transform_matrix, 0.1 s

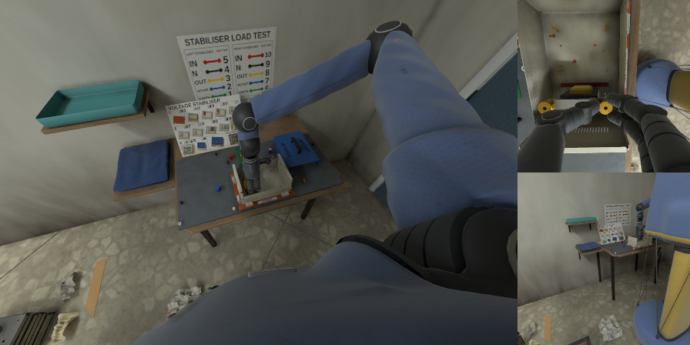R 564 -131 900, 0 -1 -100, -100 8 0, 10, tips 0 -17 176, 15 13 177, -15 17 177. Base. Head -17 53. Camera 128 -29 1582, 58 -18 -80, -30 -96 0
matrix: -0.080 -0.997 -0.005 0.564 -0.997 0.080 -0.008 -0.131 0.009 0.004 -1.000 0.900; gripper: 0.010; thumb: 0.000 -0.017 0.176; index: 0.015 0.013 0.177; middle: -0.015 0.017 0.177
base: 0.000 0.000 0.000
head: -0.300 0.918

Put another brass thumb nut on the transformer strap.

matrix: -0.150 -0.989 -0.004 0.564 -0.989 0.150 0.001 -0.128 -0.001 0.004 -1.000 0.900; gripper: 0.000; thumb: 0.000 0.003 0.168; index: 0.015 0.001 0.173; middle: -0.015 0.000 0.170
